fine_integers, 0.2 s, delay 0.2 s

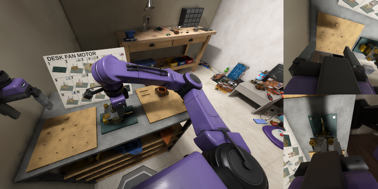R 393 -37 113, 0 0 -100, -100 -7 0, 20. L 478 269 178, 0 0 -100, 0 -100 0, 94. Base. Head -23 46. Camera 124 -31 477, 64 -27 -72, -39 -92 0
39254,-3704,11297,-22923,21432,-29,2044,47777,26930,17765,31412,-1,5,9400,0,0,0,-4010,8014

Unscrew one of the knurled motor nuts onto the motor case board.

39310,-3614,11293,-30170,8797,52,0,47821,26924,17756,31411,-2,-6,9400,-13,0,1,-4001,8015
